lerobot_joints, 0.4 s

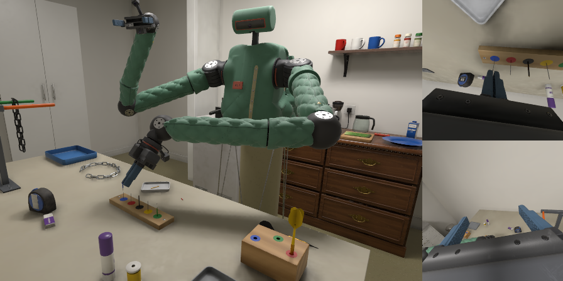R joints 55 45 -11 135 -126 79 34, 676 -254 1420, 89 42 -17, 42 -91 -7, 110. L joints 69 26 -82 95 -142 65 -123, 900 -41 890, 61 -20 -77, 31 95 0, 2. Torso joints 694. Camera 1362 573 1210, -81 -53 -24, -55 84 2
{"right_j1.pos": 55.1, "right_j2.pos": 45.2, "right_j3.pos": -11.0, "right_j4.pos": 134.6, "right_j5.pos": -126.1, "right_j6.pos": 79.0, "right_j7.pos": 34.4, "right_grip.pos": 100, "left_j1.pos": 68.7, "left_j2.pos": 26.3, "left_j3.pos": -81.5, "left_j4.pos": 95.1, "left_j5.pos": -141.7, "left_j6.pos": 65.4, "left_j7.pos": -123.5, "left_grip.pos": 2, "t1.pos": 694.1}

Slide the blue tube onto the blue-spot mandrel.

{"right_j1.pos": 55.1, "right_j2.pos": 45.2, "right_j3.pos": -11.0, "right_j4.pos": 134.6, "right_j5.pos": -126.1, "right_j6.pos": 79.0, "right_j7.pos": 34.4, "right_grip.pos": 100, "left_j1.pos": 68.6, "left_j2.pos": 26.3, "left_j3.pos": -81.6, "left_j4.pos": 95.0, "left_j5.pos": -141.8, "left_j6.pos": 65.3, "left_j7.pos": -123.4, "left_grip.pos": 0, "t1.pos": 694.1}
